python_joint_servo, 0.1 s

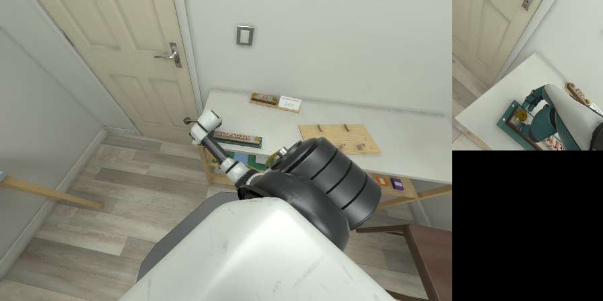R joints 11 8 89 -19 -75 46, 483 -354 51, -1 -1 -100, 70 -71 0, 30, tips 15 24 124, 24 69 125, 6 69 125, -10 40 64, -22 38 57. Torso joints 420. Base. Head -43 58. Camera 44 -50 708, 38 -35 -85, -68 -73 0
arm.servo_j([0.193, 0.138, 1.560, -0.330, -1.300, 0.807])
arm.gripper.move(0.030)
arm.move_thumb(0.015, 0.024, 0.124)
arm.move_index(0.024, 0.069, 0.125)
arm.move_middle(0.006, 0.069, 0.125)
arm.move_ring(-0.010, 0.040, 0.064)
arm.move_little(-0.022, 0.038, 0.057)
torso.move(0.420)
base.move(0.000, 0.000, 0.000)
head.move(-0.746, 1.018)

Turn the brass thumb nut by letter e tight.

arm.servo_j([0.120, 0.296, 1.671, 0.108, -1.164, 0.304])
arm.move_thumb(0.015, 0.023, 0.124)
arm.move_middle(0.006, 0.068, 0.125)
arm.move_ring(-0.010, 0.040, 0.066)
arm.move_little(-0.021, 0.039, 0.059)
